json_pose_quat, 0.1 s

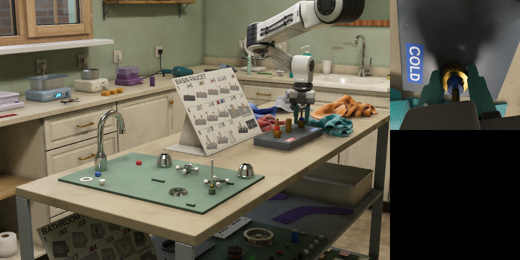R 470 -518 63, 0 0 -100, 100 -2 0, 32. Base. Camera 272 1689 529, 27 -94 -23, -96 -28 0
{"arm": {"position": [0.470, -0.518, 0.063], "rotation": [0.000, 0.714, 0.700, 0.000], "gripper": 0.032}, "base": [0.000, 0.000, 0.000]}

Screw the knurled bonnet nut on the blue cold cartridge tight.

{"arm": {"rotation": [0.000, 0.713, 0.702, 0.000], "gripper": 0.047}}
